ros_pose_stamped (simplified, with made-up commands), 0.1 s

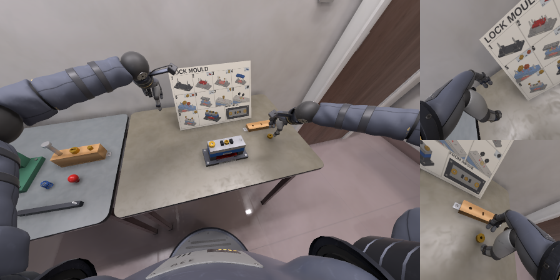R 576 -351 64, 0 0 -100, 100 -9 0, 40, tips 15 19 124, 24 74 126, 7 74 125, -10 40 66, -21 39 59. L 661 179 193, 1 0 -100, -99 -17 -1, 67, tips 15 -6 124, 24 -88 125, 7 -88 125, -10 -40 66, -22 -39 60. Camera 126 -6 562, 63 -5 -77, -7 -100 0
right_pose: {position: {x: 0.5755, y: -0.3511, z: 0.0644}, orientation: {x: -0.738, y: -0.675, z: 0.002, w: 0.001}}
right_gripper: {position: 0.0400}
right_thumb: {thumb_x: 0.0149, thumb_y: 0.0192, thumb_z: 0.1243}
right_index: {index_x: 0.0237, index_y: 0.0742, index_z: 0.1257}
right_middle: {middle_x: 0.0065, middle_y: 0.0743, middle_z: 0.1253}
right_ring: {ring_x: -0.0097, ring_y: 0.0404, ring_z: 0.0656}
right_little: {little_x: -0.0213, little_y: 0.0390, little_z: 0.0594}
left_pose: {position: {x: 0.6610, y: 0.1787, z: 0.1934}, orientation: {x: -0.763, y: 0.646, z: -0.002, w: 0.002}}
left_gripper: {position: 0.0670}
left_thumb: {thumb_x: 0.0150, thumb_y: -0.0057, thumb_z: 0.1245}
left_index: {index_x: 0.0241, index_y: -0.0877, index_z: 0.1254}
left_middle: {middle_x: 0.0066, middle_y: -0.0877, middle_z: 0.1254}
left_ring: {ring_x: -0.0099, ring_y: -0.0401, ring_z: 0.0659}
left_little: {little_x: -0.0216, little_y: -0.0386, little_z: 0.0597}

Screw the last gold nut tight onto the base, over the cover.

right_pose: {position: {x: 0.5761, y: -0.3510, z: 0.0614}, orientation: {x: -0.738, y: -0.675, z: 0.002, w: 0.000}}
right_gripper: {position: 0.0403}
right_thumb: {thumb_x: 0.0151, thumb_y: 0.0193, thumb_z: 0.1243}
right_index: {index_x: 0.0237, index_y: 0.0744, index_z: 0.1258}
right_middle: {middle_x: 0.0068, middle_y: 0.0745, middle_z: 0.1253}
right_ring: {ring_x: -0.0097, ring_y: 0.0404, ring_z: 0.0651}
right_little: {little_x: -0.0206, little_y: 0.0391, little_z: 0.0589}
left_pose: {position: {x: 0.6612, y: 0.1787, z: 0.1934}, orientation: {x: -0.763, y: 0.646, z: -0.002, w: 0.002}}
left_thumb: {thumb_x: 0.0150, thumb_y: -0.0059, thumb_z: 0.1245}
left_index: {index_x: 0.0241, index_y: -0.0875, index_z: 0.1255}
left_middle: {middle_x: 0.0066, middle_y: -0.0875, middle_z: 0.1254}
left_ring: {ring_x: -0.0099, ring_y: -0.0401, ring_z: 0.0658}
left_little: {little_x: -0.0213, little_y: -0.0386, little_z: 0.0597}
